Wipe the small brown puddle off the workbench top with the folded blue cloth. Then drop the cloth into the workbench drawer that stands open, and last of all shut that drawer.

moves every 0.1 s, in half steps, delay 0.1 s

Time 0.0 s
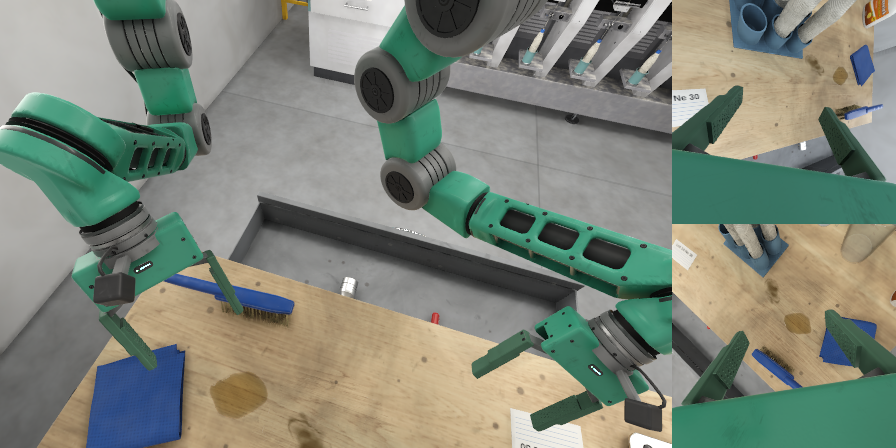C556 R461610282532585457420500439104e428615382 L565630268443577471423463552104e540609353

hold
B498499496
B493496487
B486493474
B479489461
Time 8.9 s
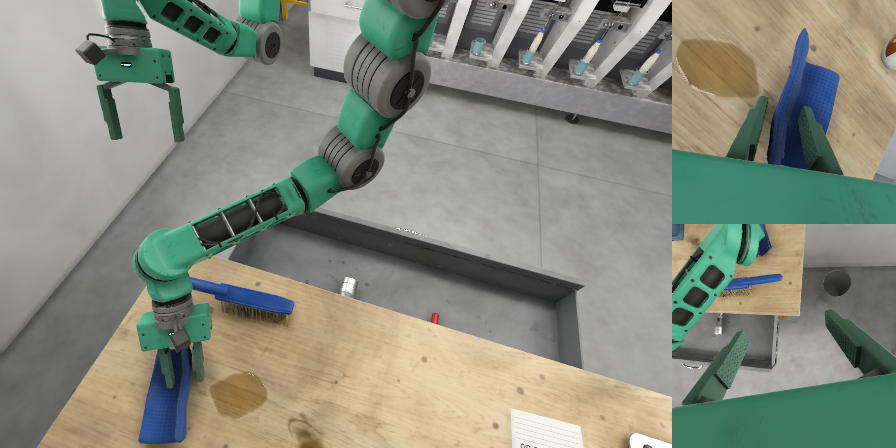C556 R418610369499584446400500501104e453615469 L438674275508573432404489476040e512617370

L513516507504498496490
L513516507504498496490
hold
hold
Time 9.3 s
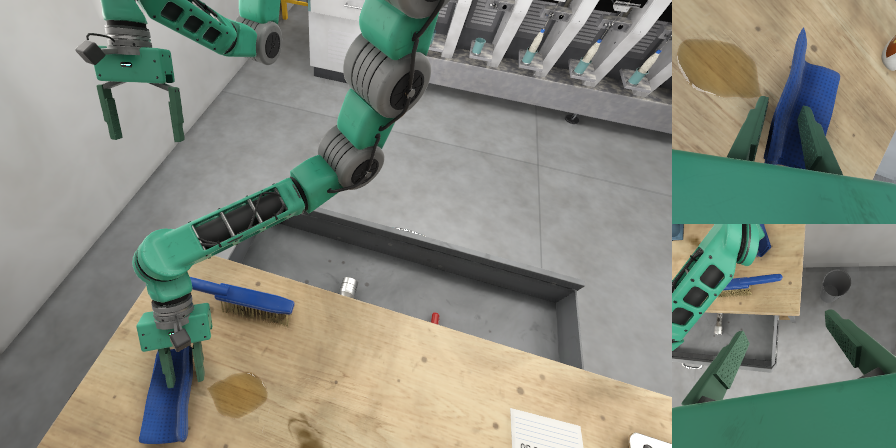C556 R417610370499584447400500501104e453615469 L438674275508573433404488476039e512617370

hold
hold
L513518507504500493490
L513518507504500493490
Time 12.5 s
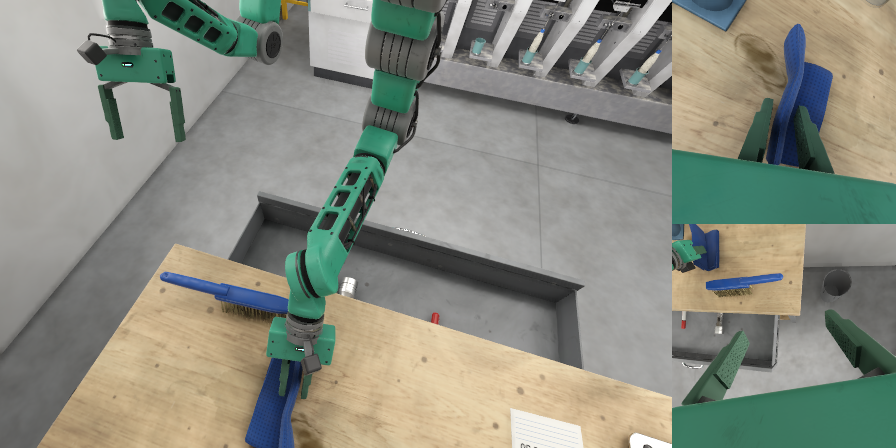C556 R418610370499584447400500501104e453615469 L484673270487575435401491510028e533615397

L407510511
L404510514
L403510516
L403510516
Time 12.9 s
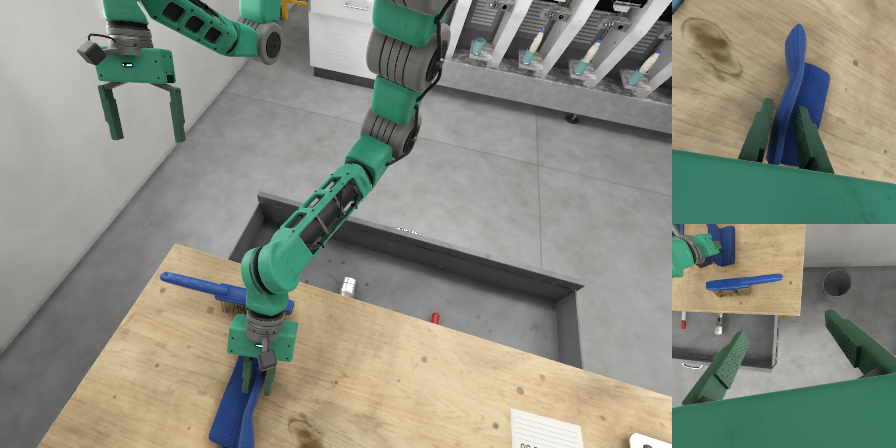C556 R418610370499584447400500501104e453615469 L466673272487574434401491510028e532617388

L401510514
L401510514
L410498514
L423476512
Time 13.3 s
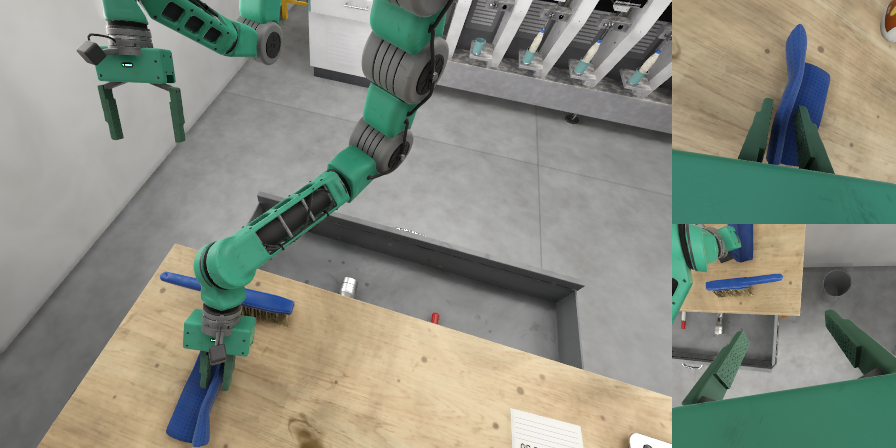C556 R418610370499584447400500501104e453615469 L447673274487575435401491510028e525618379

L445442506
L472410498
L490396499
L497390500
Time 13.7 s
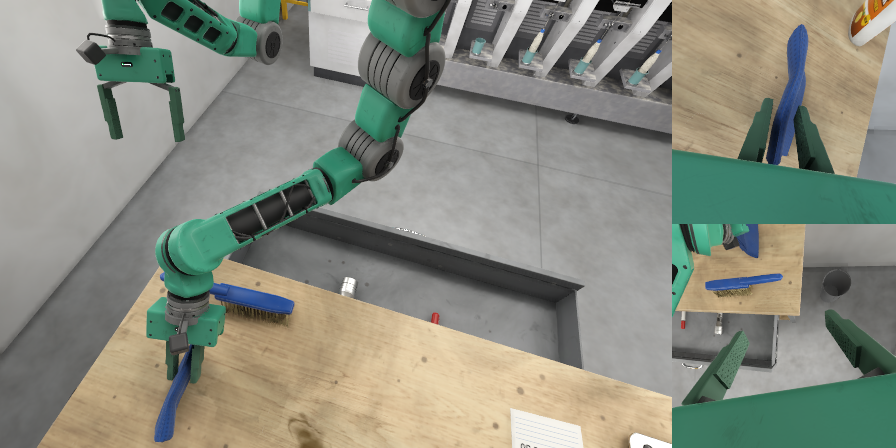C556 R418610370499585447400500501104e453615469 L440658275486575435401491510029e521617376

L502390507
L511392521500498497500
L523406540
L533424558500496494500
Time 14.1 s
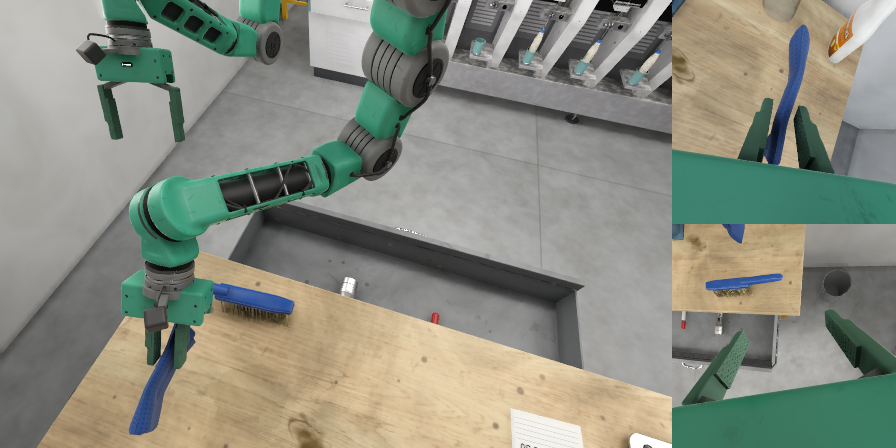C556 R418610370499585447400500501104e453615469 L442636279487575435401492509029e521616376

L537452562501496493500
L531474551500496494500
L519492532
L509500514
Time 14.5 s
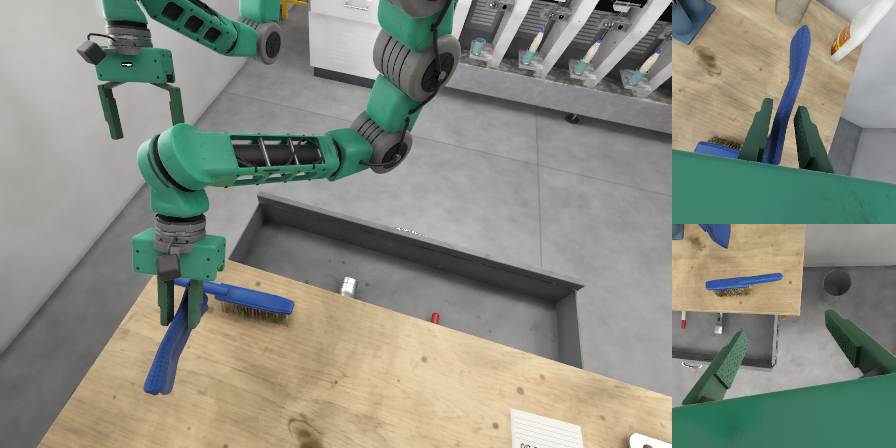C556 R418610370499585447400500501104e453615469 L448629289491575435400495507029e527615380

hold
L500500500
hold
B498500500
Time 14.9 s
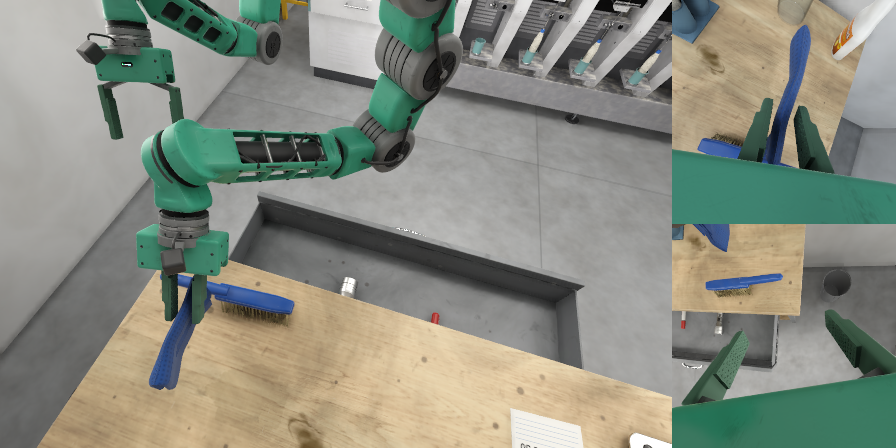C556 R418610370499585447400500501104e453615469 L448629290492575435400495507029e527615380

B491498498
B480495494
B469492491
B459490488
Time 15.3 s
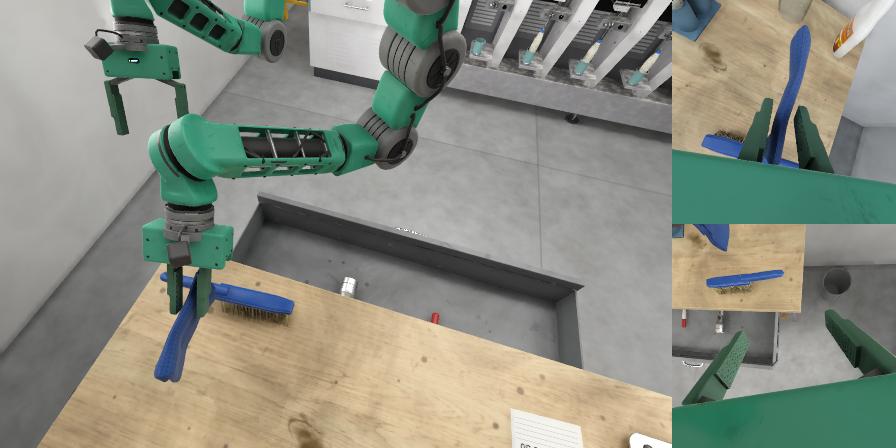C556 R421610376499585447400500503104e459615475 L451629296491575435400495508029e531615385

B450488487
B443487485
B437486483
B434485481
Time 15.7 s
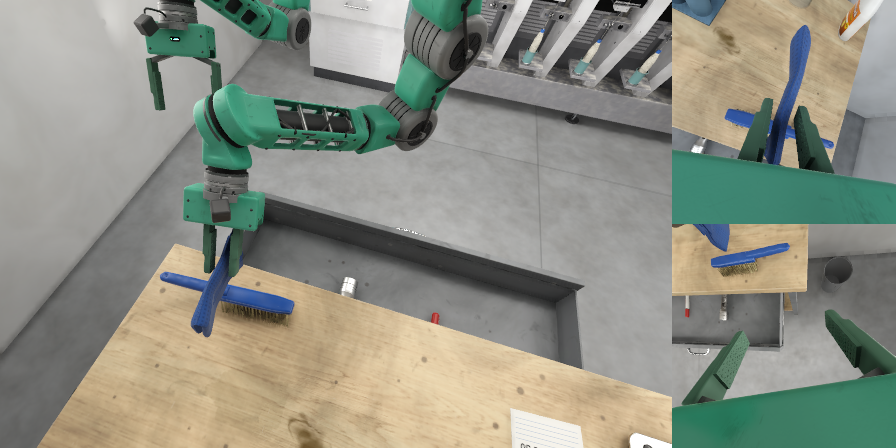C556 R435610396496585447400500507104e476615494 L461629315488575435401495513029e545615401

B431484481
B431484481
B432484481
B436485482
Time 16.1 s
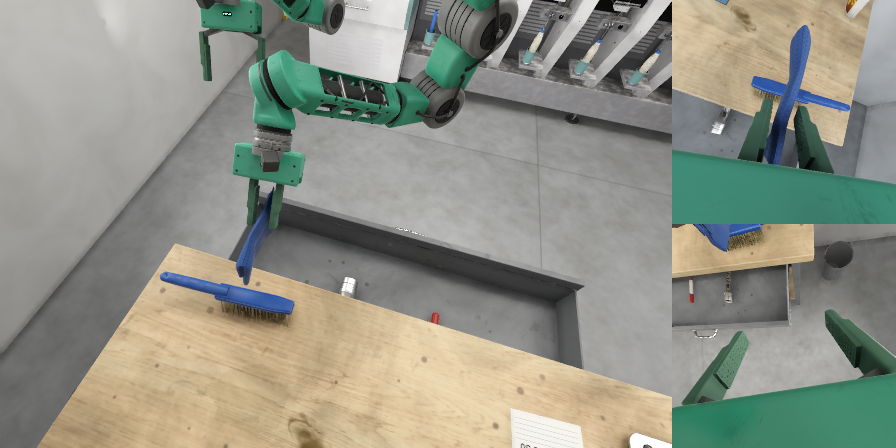C556 R453610421493585447401500512104e500615516 L475629338484575436402495518029e563615419

B441486484
B447488485
B455490487
B464492490
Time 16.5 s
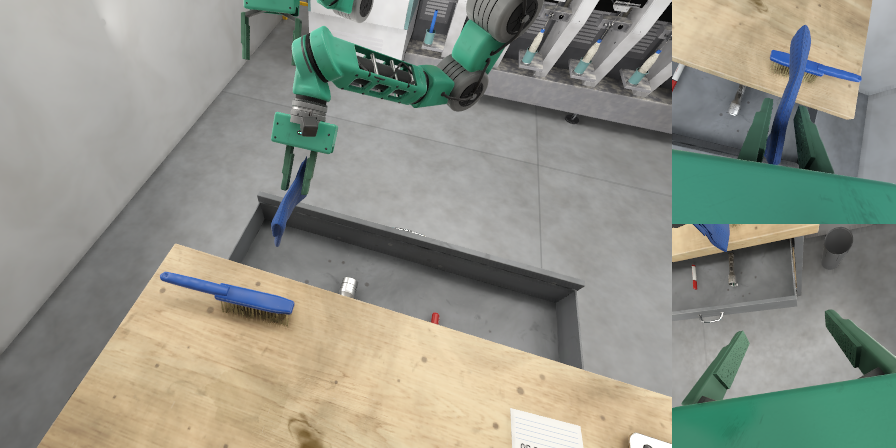C556 R469610440491585447401500517104e519615532 L487629356482575437403495522029e578615433

B474493493
B485496496
hold
hold
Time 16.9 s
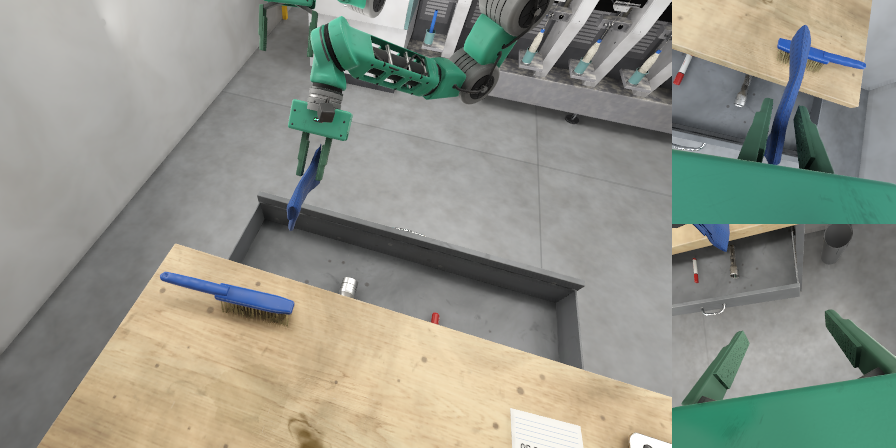C556 R474610446490585447402500518104e526615538 L491629362481575437403495524028e584615438

hold
hold
hold
hold
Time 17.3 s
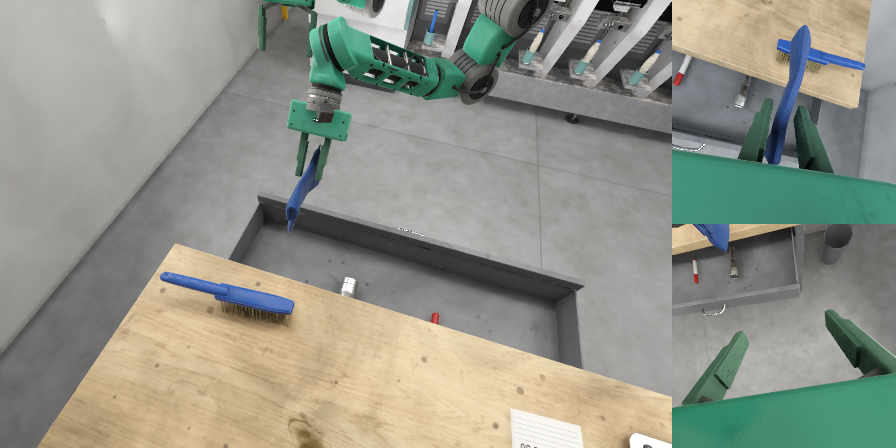C556 R474610446490585447402500518104e525615538 L490629361481575437403495524028e583615437

L499518501
L499538504499500499500
L497566506498498496500
L496584507498498496500
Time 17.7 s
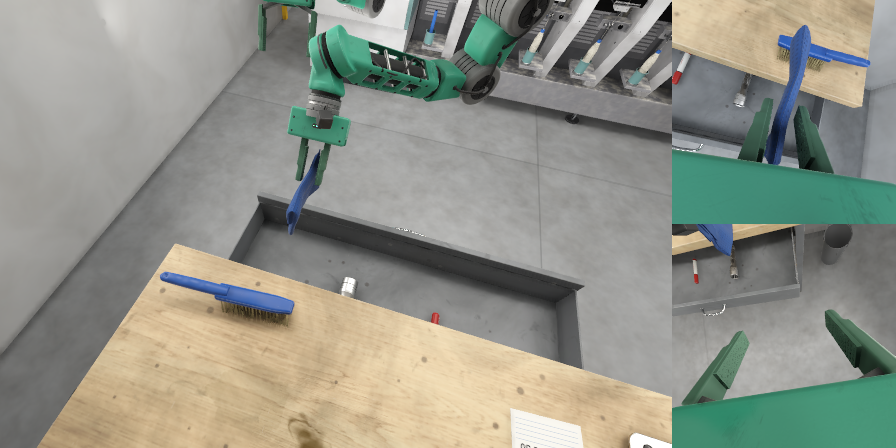C556 R474610446490585447402500518104e525615538 L490636362482575436403496523028e585616438

L496600507497500497500
L499604507497500497500
L497602506
L497598503499500499500
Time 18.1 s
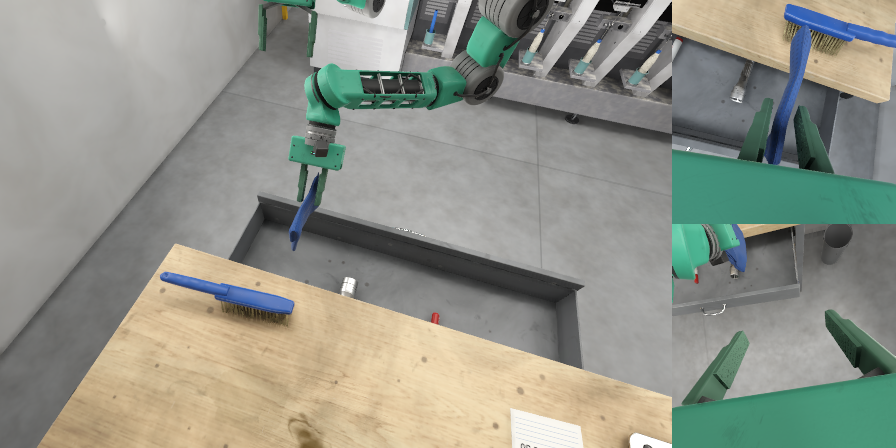C556 R474610446490585448402500518104e525615538 L489657363484574435403499522029e587617439

L497598503499500499500
L500596503
L499596501
L501596501
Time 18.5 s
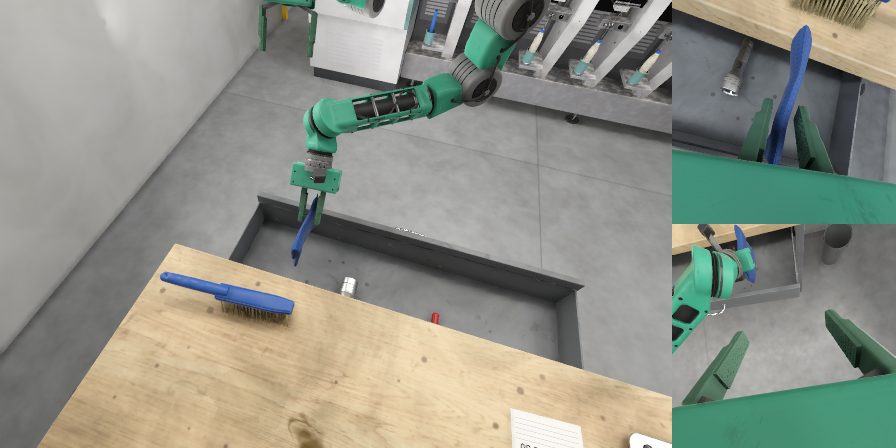C556 R474610446490585447402500518104e525615538 L489677364485574435402500522029e586617438

L501592501
L500586500500500500540
L500566500500500500540
L499544501500500500540
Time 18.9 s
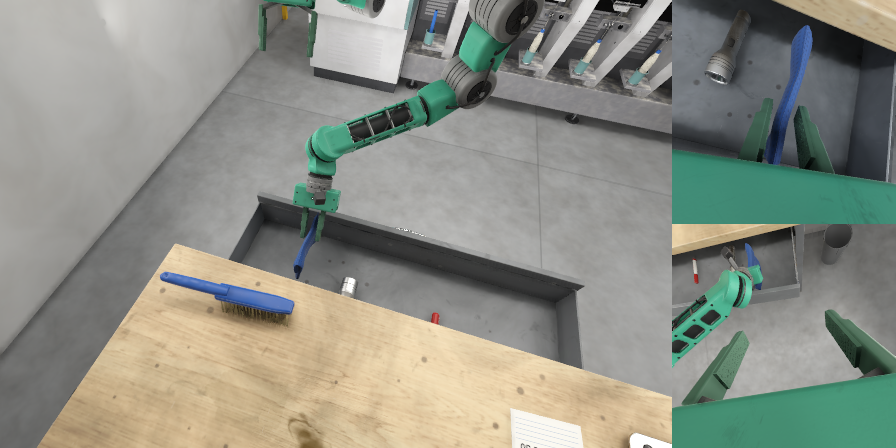C556 R474610446490585447402500518104e525615538 L489695364485574434402500522029e583618437

L500518500500500500540
L500502500500500500540
L500496500500500500540
L500498500500500500540
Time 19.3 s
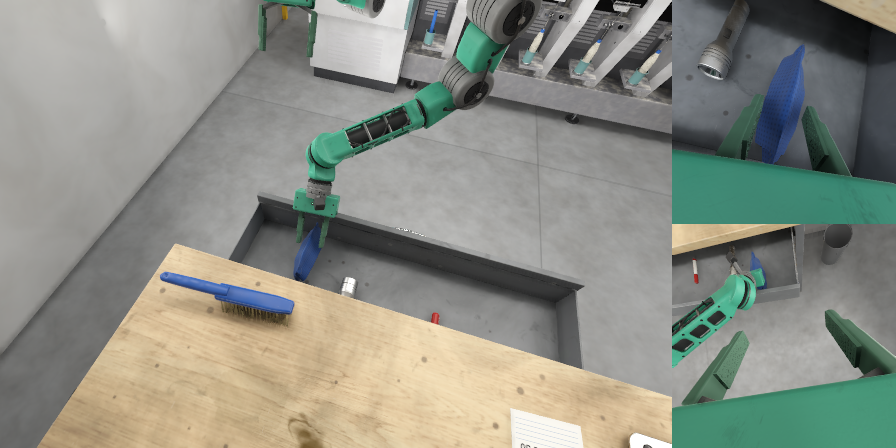C556 R474610446490585447402500518104e525615538 L489697364485574434402500522060e582618437

L500500500500500500540
L500500500500500500535
hold
hold
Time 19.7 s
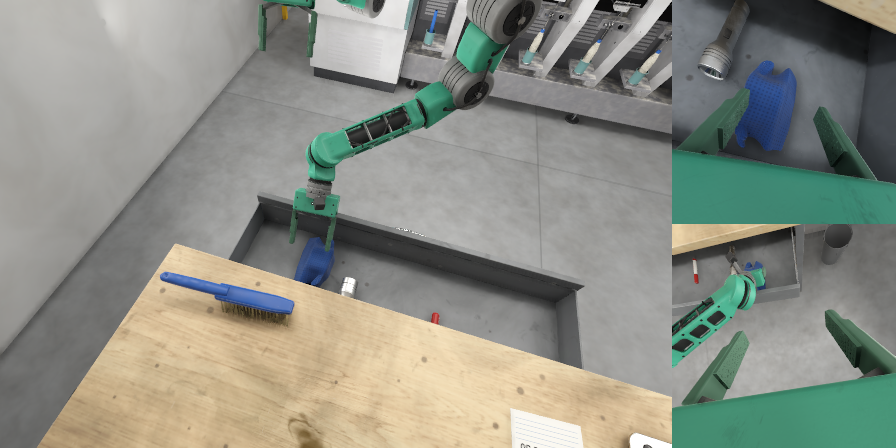C556 R474610446490585447402500518104e525615538 L489697364485574434402500522096e582618437

hold
hold
hold
L503482511
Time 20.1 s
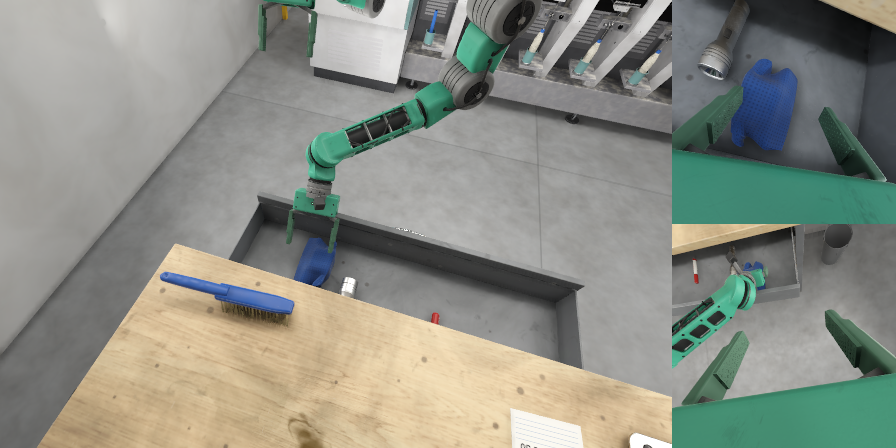C556 R474610446490585447402500518104e525615538 L489697364485574434402500522104e582618437

L506462522499500501500
L513440539496502502500
L519426550492502503500
L530430567487500502500
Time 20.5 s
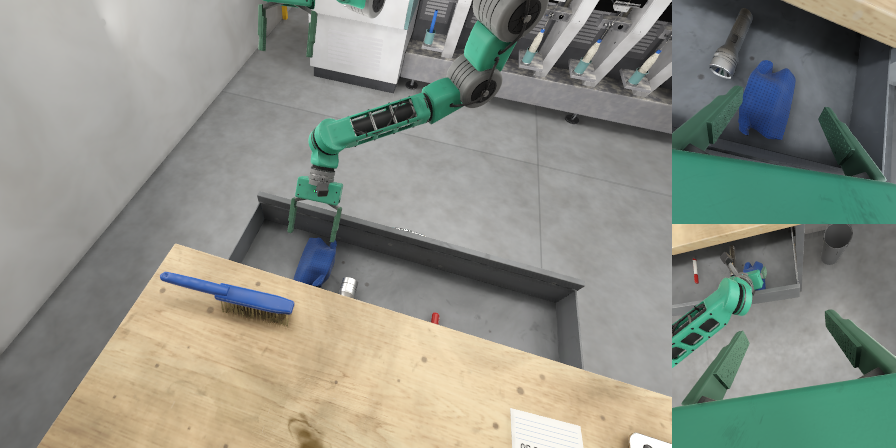C556 R474610446490585447402500518104e525615538 L491686371484572432403500523104e590617439

L543444576486500503500
L558472582483500503500
L568496583482500505500
L572520576480502503500
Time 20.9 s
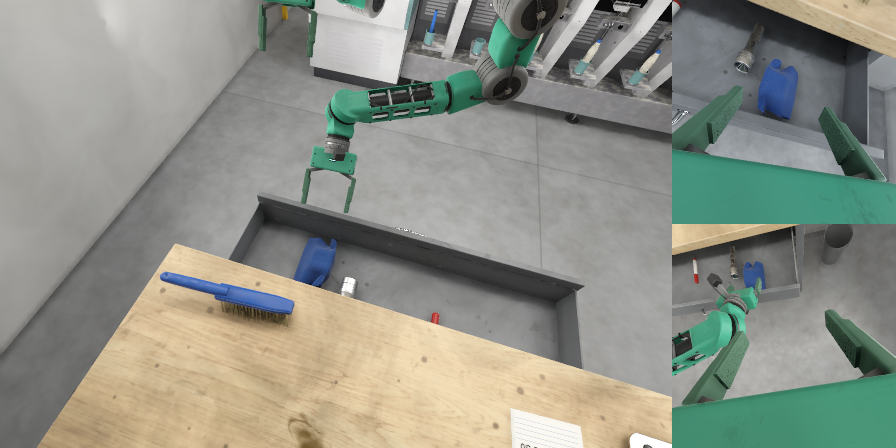C556 R474610446490585448402500518104e525615538 L502678388482563425403500523104e605614436

L570538563482502505500
L562566536485500505500
L553588511487500502500
L541594494490500502500
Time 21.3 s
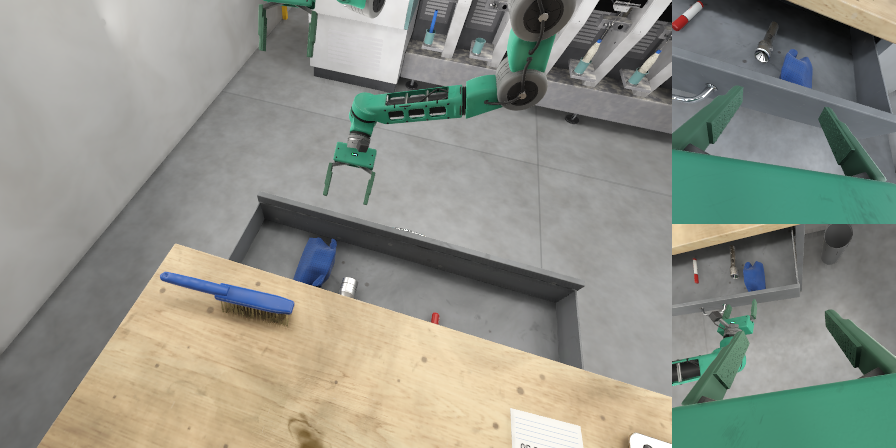C556 R474610446490585447402500518104e525615538 L515690396480554418403500524104e610613429

L533588485493502502500
L519562471
L503536456497500500500
L488514445
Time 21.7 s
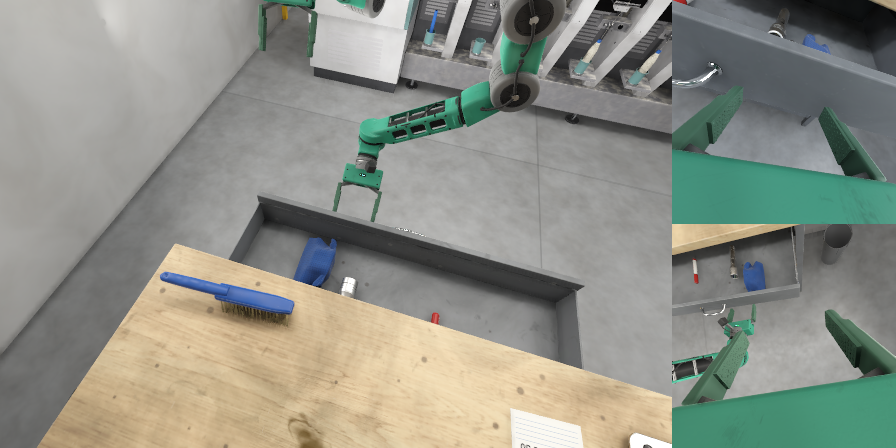C556 R474610446490585447402500518104e525615538 L519703390479550416403500524104e607614432

L484506441500500500500
L479498431
L472498408
L468498393
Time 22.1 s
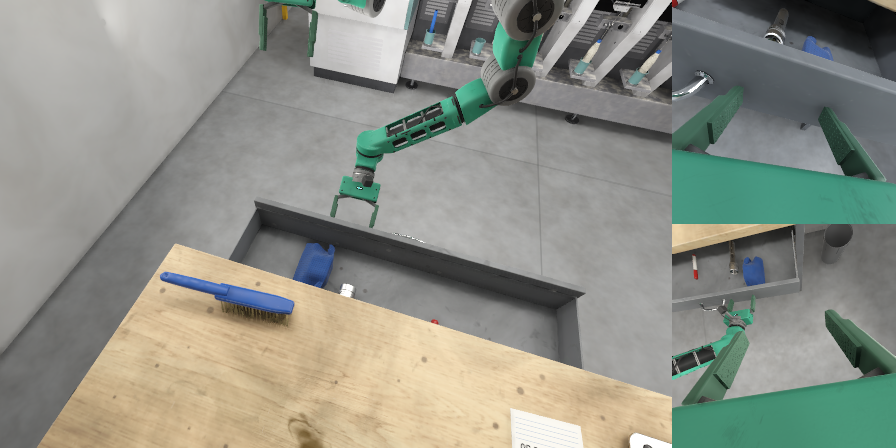C556 R474610446490585448402500518104e526615538 L515704377478551417403499525103e604615439

L467498392
L468498393
L467498395
L468498393
